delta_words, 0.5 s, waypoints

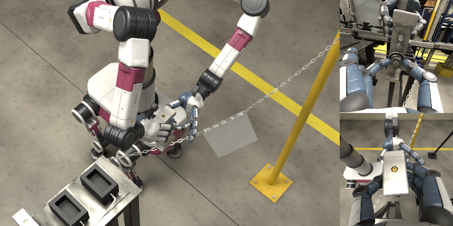R 23 1313 847, 54 60 58, 76 -6 -64, 34, tips 0 -27 144, 23 25 146, 0 25 146, -23 25 146. L 58 1376 888, -60 1 -80, -80 -4 60, 26, tips 0 23 145, 23 -88 140, 0 -21 146, -23 -84 143. Camera 1552, 3 83 56, 100 -4 0

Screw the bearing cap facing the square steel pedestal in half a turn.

R left 1 up 2 tipaway 0 close 14t500531487i500480493m500486496r500480493 L away 1 tipaway 30 tipleft 37 close 7t500496500i500486489m500502501r500481486
